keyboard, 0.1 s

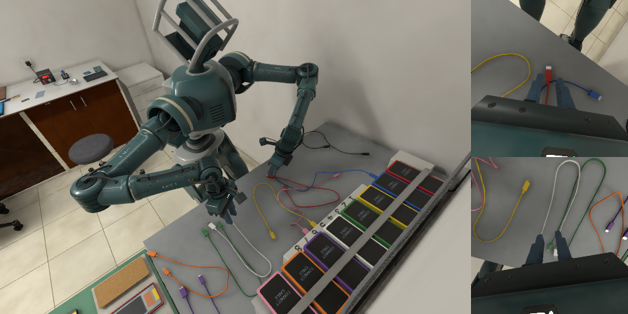R -83 648 439, 16 99 -6, -40 1 -92, 23. L 83 714 704, -29 94 18, 53 0 85, 27. Base. Camera 766, -7 66 74, 99 10 0

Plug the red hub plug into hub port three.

L> f8 w1 q2
